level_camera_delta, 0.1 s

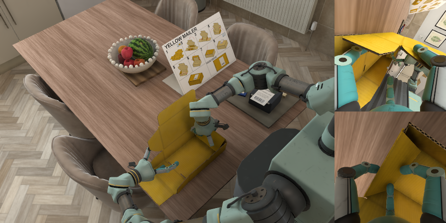R 89 1075 773, 17 97 15, -72 23 -65, 48, tips 0 -33 136, 27 16 133, -27 16 132. L -106 1054 651, 72 28 64, -39 -59 70, 112, tips 0 65 146, 55 -32 147, -56 -32 147. Base. Camera 1127, -7 75 66, 100 9 0

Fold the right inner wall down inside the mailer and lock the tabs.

R499505500506499493497t500505499i501500501m500500500 L499513499501501500522t500500500i538485483m500500500 B500500500
